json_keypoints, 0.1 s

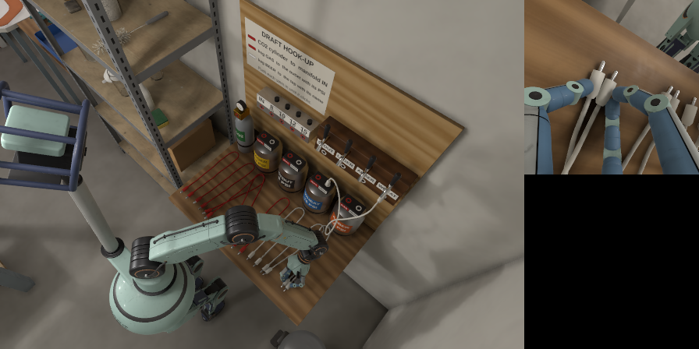R 292 -380 21, -54 6 -84, 7 100 3, 19, tips 0 -32 145, 8 5 147, -8 6 146. Base. Camera 4 -505 1444, 36 33 -87, 68 -74 0
{"arm": {"points": [356.0, -387.7, 122.3, 290.2, -399.2, 20.8, 292.9, -360.8, 22.0], "thumb": [0.0, -32.1, 144.5], "index": [8.4, 4.9, 146.7], "middle": [-8.0, 5.9, 146.4]}, "base": [0.0, 0.0, 0.000]}

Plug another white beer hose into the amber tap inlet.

{"arm": {"points": [355.4, -387.5, 115.6, 290.0, -396.7, 13.6, 292.5, -358.9, 15.6], "thumb": [0.0, -32.1, 149.1], "index": [8.2, 4.8, 146.5], "middle": [-10.2, 0.4, 145.9]}, "base": [0.0, -0.1, 0.000]}
